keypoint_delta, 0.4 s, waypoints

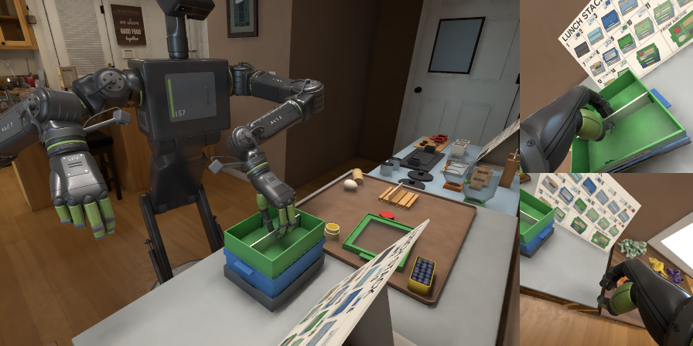R -288 298 437, -3 100 5, 60 6 -80, 16, tips 15 31 124, 24 62 125, 6 63 125, -10 40 66, -21 39 60. L 39 392 561, 8 100 -5, -73 10 68, 13, tips 15 -33 124, 23 -61 125, 6 -61 125, -10 -39 64, -21 -38 58. Base. Camera 512, 0 40 92, 100 0 0

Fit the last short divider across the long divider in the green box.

R500500500497500503503500496i499500500m500500500r500500500l501500500 L500444501497500503503499496t500500500i500500500m500499500r500499502l500499501 B500500500
